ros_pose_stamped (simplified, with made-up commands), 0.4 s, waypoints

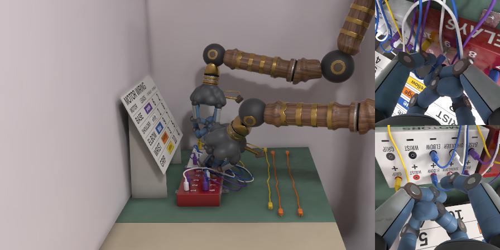R 708 -225 119, 18 18 -97, 68 69 26, 0, tips 0 8 165, 20 0 179, 0 -25 113, -20 0 178. L 678 -26 76, 53 -48 -70, -52 47 -71, 0, tips 0 -17 150, 15 -1 179, 0 25 111, -13 0 179. Base. Camera 522 1474 600, 14 -96 -25, -99 -12 -6
right_pose: {position: {x: 0.7085, y: -0.2247, z: 0.1185}, orientation: {x: 0.378, y: 0.917, z: 0.120, w: 0.049}}
right_gripper: {position: 0.0000}
right_thumb: {thumb_x: 0.0000, thumb_y: 0.0082, thumb_z: 0.1654}
right_index: {index_x: 0.0201, index_y: -0.0002, index_z: 0.1787}
right_middle: {middle_x: 0.0000, middle_y: -0.0253, middle_z: 0.1126}
right_ring: {ring_x: -0.0200, ring_y: -0.0004, ring_z: 0.1785}
left_pose: {position: {x: 0.6781, y: -0.0259, z: 0.0763}, orientation: {x: -0.375, y: 0.842, z: -0.354, w: 0.158}}
left_gripper: {position: 0.0000}
left_thumb: {thumb_x: 0.0000, thumb_y: -0.0174, thumb_z: 0.1497}
left_index: {index_x: 0.0152, index_y: -0.0009, index_z: 0.1791}
left_middle: {middle_x: 0.0000, middle_y: 0.0251, middle_z: 0.1106}
left_ring: {ring_x: -0.0128, ring_y: -0.0004, ring_z: 0.1789}
base: {forward: 0.0000, left: 0.0000, turn_left: 0.000}

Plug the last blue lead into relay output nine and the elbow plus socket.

right_pose: {position: {x: 0.7081, y: -0.2246, z: 0.1188}, orientation: {x: 0.378, y: 0.917, z: 0.119, w: 0.049}}
right_thumb: {thumb_x: 0.0000, thumb_y: 0.0093, thumb_z: 0.1646}
right_index: {index_x: 0.0197, index_y: 0.0006, index_z: 0.1789}
right_middle: {middle_x: 0.0000, middle_y: -0.0256, middle_z: 0.1135}
right_ring: {ring_x: -0.0202, ring_y: -0.0003, ring_z: 0.1785}
left_pose: {position: {x: 0.6719, y: -0.0213, z: 0.0754}, orientation: {x: -0.310, y: 0.892, z: -0.305, w: 0.125}}
left_gripper: {position: 0.0005}
left_thumb: {thumb_x: 0.0000, thumb_y: -0.0207, thumb_z: 0.1457}
left_index: {index_x: 0.0119, index_y: -0.0005, index_z: 0.1775}
left_middle: {middle_x: 0.0000, middle_y: 0.0257, middle_z: 0.1129}
left_ring: {ring_x: -0.0083, ring_y: 0.0007, ring_z: 0.1765}
base: {forward: 0.0001, left: 0.0000, turn_left: 0.000}
